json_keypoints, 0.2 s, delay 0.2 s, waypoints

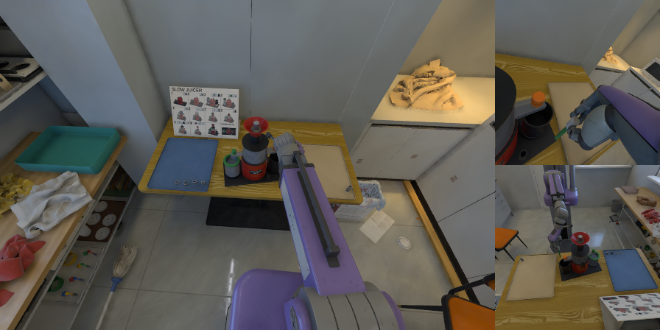R 662 44 941, 11 11 -99, 71 -71 0, 10, tips 15 34 122, 23 61 122, 7 57 123, -8 29 65, -17 31 57. Base. Head 5 52. Camera 31 178 1667, 61 5 -79, 9 -100 0
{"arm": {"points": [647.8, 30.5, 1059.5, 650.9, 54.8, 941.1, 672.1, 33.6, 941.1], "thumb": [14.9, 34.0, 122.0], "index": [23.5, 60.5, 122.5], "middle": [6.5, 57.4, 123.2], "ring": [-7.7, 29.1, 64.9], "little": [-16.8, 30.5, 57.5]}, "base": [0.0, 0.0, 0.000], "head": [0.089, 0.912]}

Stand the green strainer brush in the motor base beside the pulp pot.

{"arm": {"points": [650.7, 102.3, 1059.3, 655.0, 124.8, 941.1, 670.8, 112.5, 941.1], "thumb": [14.8, 42.0, 119.3], "index": [23.1, 58.6, 122.5], "middle": [6.0, 51.6, 120.5], "ring": [-8.0, 29.2, 63.4], "little": [-16.4, 30.6, 58.3]}, "base": [-0.1, -0.5, 0.000], "head": [0.087, 0.912]}
